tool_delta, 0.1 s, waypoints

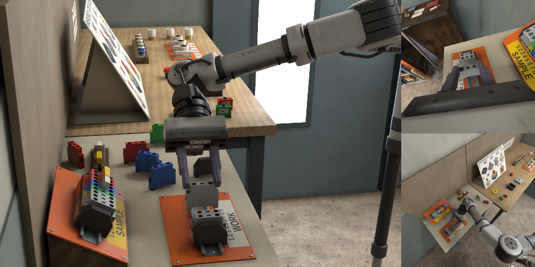R 4 454 904, 12 55 -82, -99 0 -15, 43. Base. Camera 539, 0 38 93, 100 -1 0

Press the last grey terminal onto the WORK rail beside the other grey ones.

R500499526501500499489 B500500500
